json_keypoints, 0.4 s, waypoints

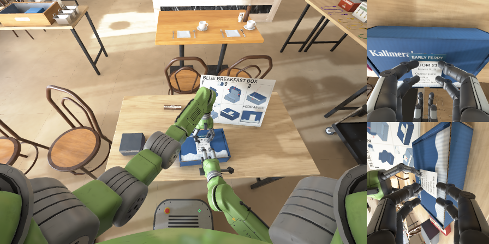R 361 -113 131, 82 7 -57, -57 -5 -82, 34, tips 19 -25 147, 18 25 147, -18 25 146, -18 -24 147. L 460 -106 107, -33 -4 -94, 10 -100 1, 38, tips 19 28 147, 18 -26 147, -18 -25 147, -18 25 147. Base. Head 0 57. Camera 99 -2 825, 55 0 -84, 0 -100 0
{"right": {"points": [262.5, -121.0, 199.4, 375.9, -111.9, 152.7, 345.2, -114.4, 108.6], "thumb": [18.6, -24.6, 147.0], "index": [18.4, 25.2, 146.8], "middle": [-18.4, 25.4, 146.5], "ring": [-18.4, -24.5, 146.9]}, "left": {"points": [499.8, -102.0, 220.0, 463.1, -135.3, 106.9, 457.5, -77.7, 106.6], "thumb": [18.6, 27.6, 147.3], "index": [18.4, -26.3, 146.6], "middle": [-18.4, -24.9, 146.8], "ring": [-18.4, 24.8, 146.8]}, "base": [0.0, 0.0, 0.000], "head": [0.001, 0.994]}

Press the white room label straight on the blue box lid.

{"right": {"points": [264.3, -120.1, 199.1, 377.7, -111.0, 152.4, 346.7, -113.5, 108.1], "thumb": [18.7, -24.7, 147.0], "index": [18.4, 25.6, 146.7], "middle": [-18.4, 25.6, 146.4], "ring": [-18.4, -24.8, 147.0]}, "left": {"points": [498.6, -99.2, 210.2, 460.3, -135.3, 97.7, 454.0, -71.5, 97.7], "thumb": [19.0, 26.0, 147.4], "index": [18.4, -34.3, 149.6], "middle": [-18.4, -25.6, 146.7], "ring": [-18.4, 25.2, 146.9]}, "head": [-0.001, 0.992]}
